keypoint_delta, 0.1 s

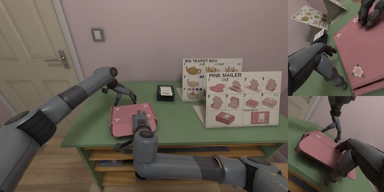R -31 450 385, -4 90 43, -9 -44 90, 96, tips 17 -12 122, 29 106 123, 6 107 125, -18 107 121. L -115 451 576, -5 100 4, -96 -3 -28, 96, tips 16 13 122, 29 -106 123, 6 -107 125, -18 -107 121. Base. Camera 1321, 0 57 82, 100 0 0

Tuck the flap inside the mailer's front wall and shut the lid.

R500500500501501500501501500t499500500i500501500m500499500r500500500 L502506497500501500500501500t500500500i500500500m500500500r500500500 B500500500
